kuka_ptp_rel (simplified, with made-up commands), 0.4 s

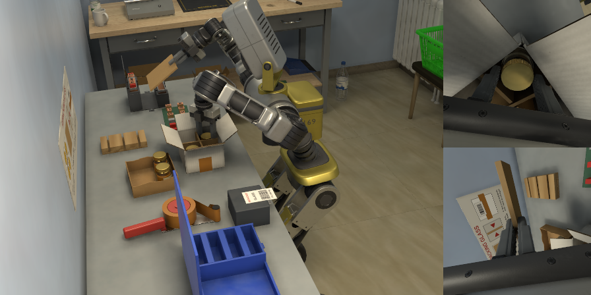R joints 150 86 -94 138 -89 90 -39, 350 -304 308, 82 1 -58, -58 -1 -82, 5. L joints 127 -8 -106 103 -55 65 -41, 272 -101 87, 0 0 -100, -67 74 0, 52. Torso joints 281. Base. Camera 529 1639 1096, -15 -84 -52, -98 21 -6

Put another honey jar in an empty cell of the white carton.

R: GRIP(0.0)
L: PTP_REL {A1 2.75, A2 2.59, A3 4.86, A4 -2.81, A5 3.80, A6 6.85, A7 -2.48}
